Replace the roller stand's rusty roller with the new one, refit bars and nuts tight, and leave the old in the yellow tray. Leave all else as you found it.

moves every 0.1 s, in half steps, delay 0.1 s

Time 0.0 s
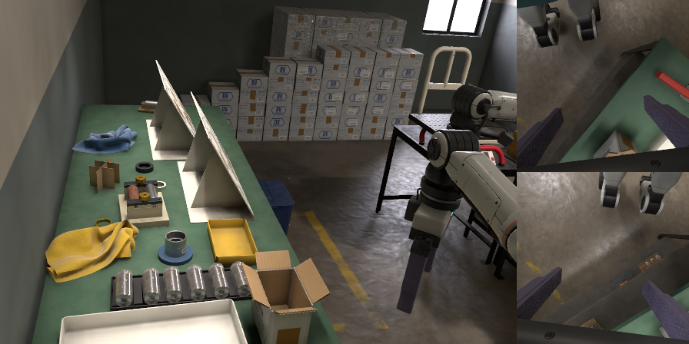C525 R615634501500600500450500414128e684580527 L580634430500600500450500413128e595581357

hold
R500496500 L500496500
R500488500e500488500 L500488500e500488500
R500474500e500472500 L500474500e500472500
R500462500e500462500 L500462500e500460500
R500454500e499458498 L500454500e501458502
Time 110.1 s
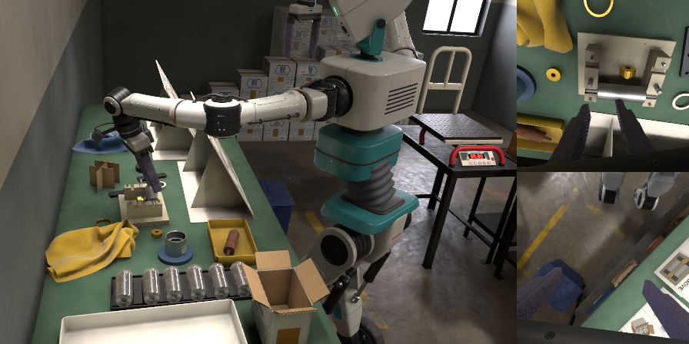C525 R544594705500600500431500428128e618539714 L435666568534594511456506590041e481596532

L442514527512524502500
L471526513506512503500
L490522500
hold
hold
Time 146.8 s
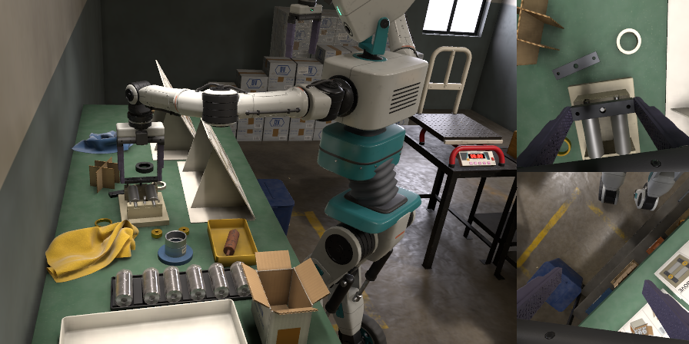C525 R545594706500600500433500426128e618539716 L426672583500600500595500530096e483592536

L500518498
L500510500
hold
hold
hold
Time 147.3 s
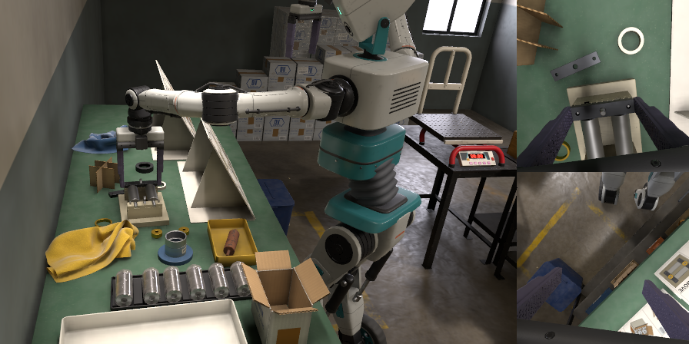C525 R545594706500600500433500426128e618539716 L426674583500600500595500530096e483593536

L500506500500500500514
hold
hold
hold
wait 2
L502498500
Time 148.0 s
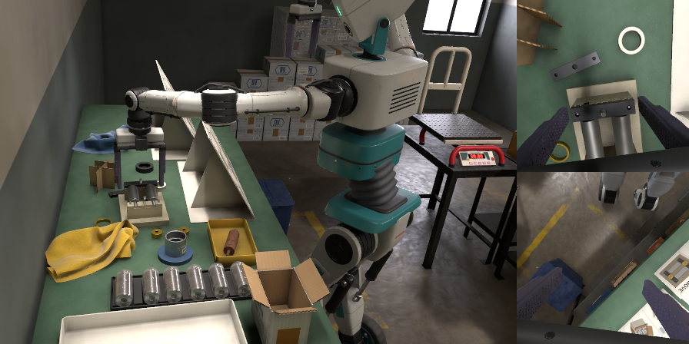C525 R545594706500600500433500426128e618539716 L426675583500600500595500530110e483593537

hold
hold
hold
L500484500
L498470502500500500506
L487462512500494500500
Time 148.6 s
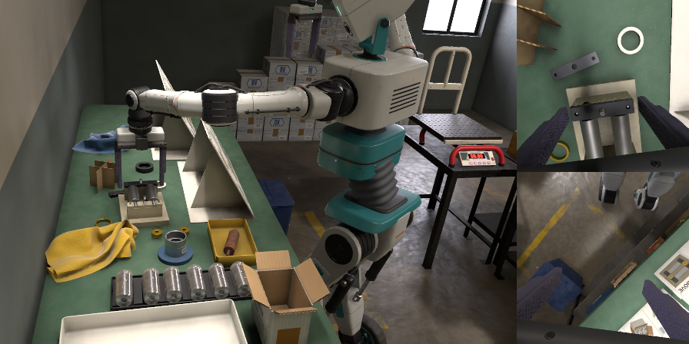C525 R545594706500600500433500426128e618539716 L426674583500600500595500530110e483593536

L473470523500488500500
L455500537498480500500
L445534545498474500500
L445548547500474500500
L452548541500478502500
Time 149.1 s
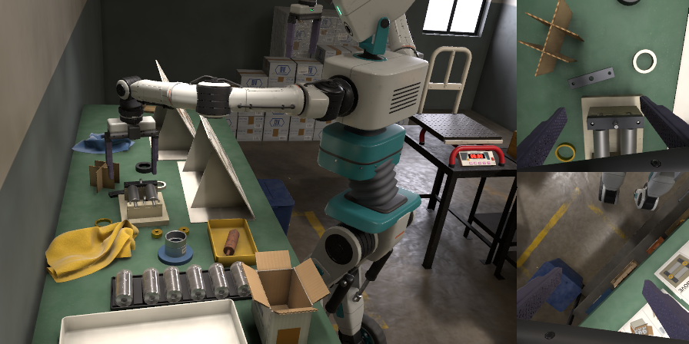C525 R545594706500600500433500426128e618539716 L417671590501600500590499544116e478592548

L470540524500486502500
L488532510
L496518501
hold
hold
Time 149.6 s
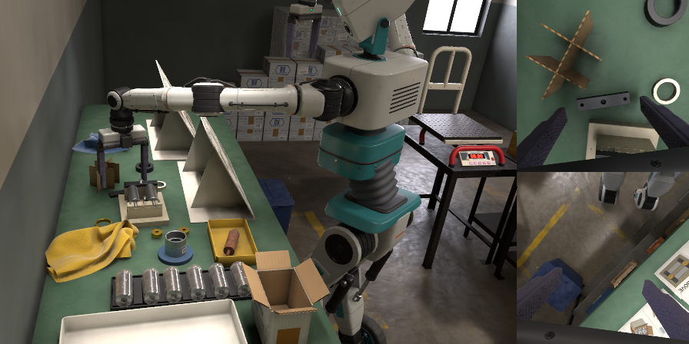C525 R545594706500600500433500426128e618539716 L410681596501600500585499553116e474597561

L500510500502500502494
L500522500
L500532500
L500534500
L500530502
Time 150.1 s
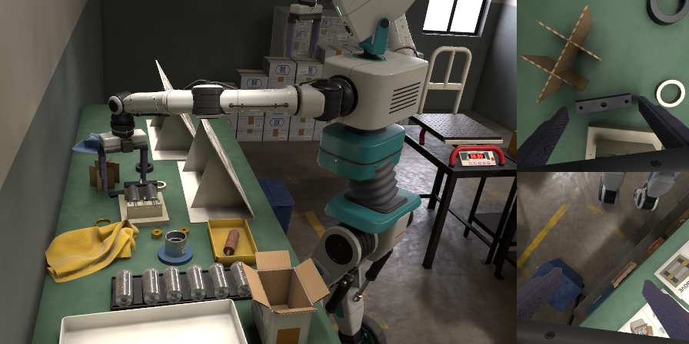C525 R545594706500600500433500426128e618539716 L410686596500600500585500553110e474599562

L500522500
L498510500
hold
L500500500
L500500500500500500460
L500500500500500500460
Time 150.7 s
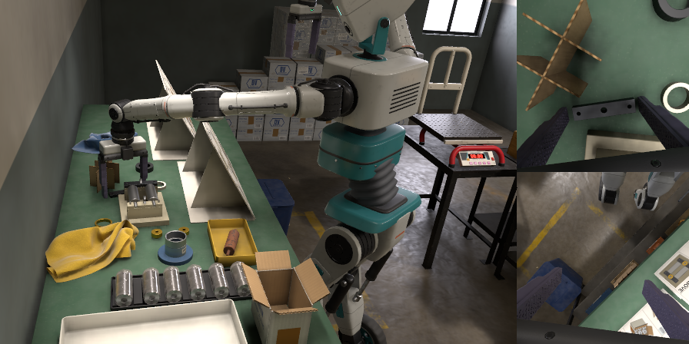C525 R545594706500600500433500426128e618539716 L410690596500600501585500553110e474601562

L500500500500500500460
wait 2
L500500500500500500460
L500500500500500500490
L500500500498500500490
L500500500498500500490
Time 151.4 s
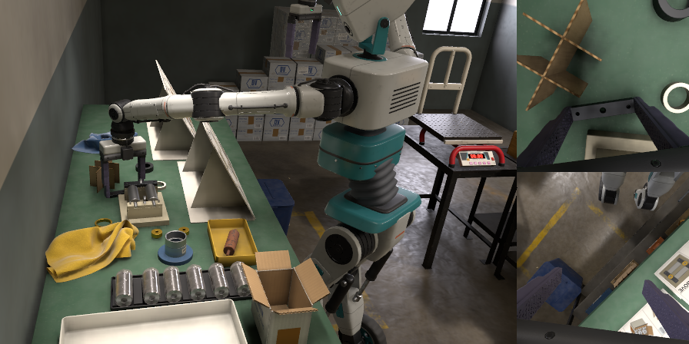C525 R545594706500600500433500426128e618539716 L410690596500600500585500553096e474601563

L500500500500500500500
hold
hold
hold
L500486500
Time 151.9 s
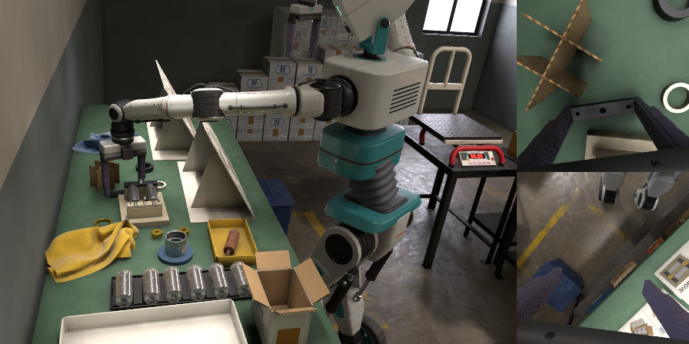C525 R545594706500600500433500426128e618539716 L410690596500600500585500553096e474601563

L500466500
L500440500
L503422497
L510416484500502500500e507456467
L522422466500506498500
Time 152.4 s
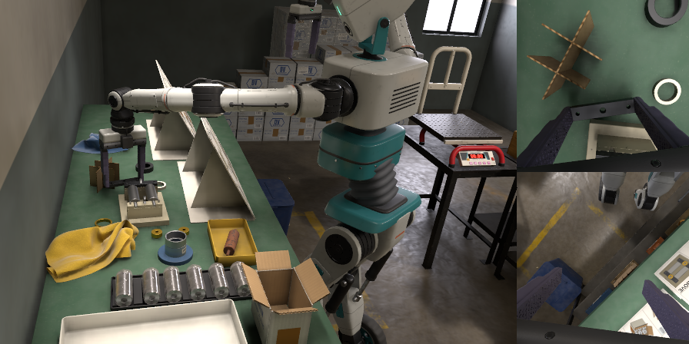C525 R545594706500600500433500426128e618539716 L410678596499600500585500553096e475596559

L535446444500510498500
L543470425500514498500
L549482419500516498500
L549486419500516498500
L549488419500516500500
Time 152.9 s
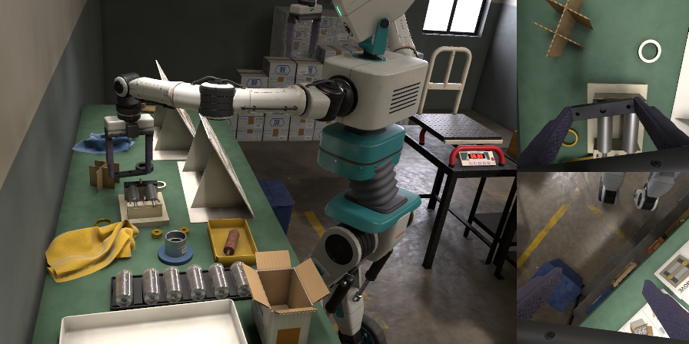C525 R545594706500600500433500426128e618539716 L420665580500600501590500544096e482591538

L549488419498514500500
L545488424498514498500
L539492433500512498500
L525508458500508498500
L512522482
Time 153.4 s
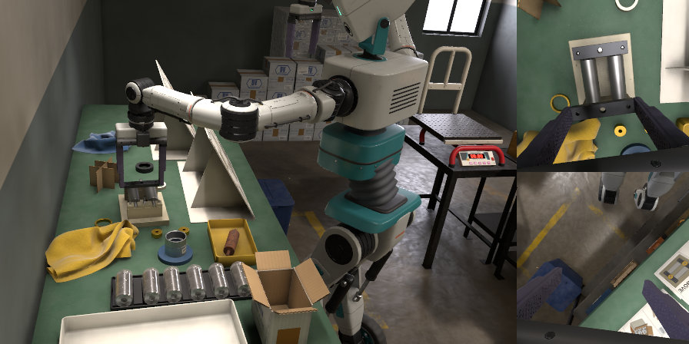C525 R545594706500600500433500426128e618539716 L433663558499600501595500531096e498596518

L503518497
hold
hold
hold
L500508500
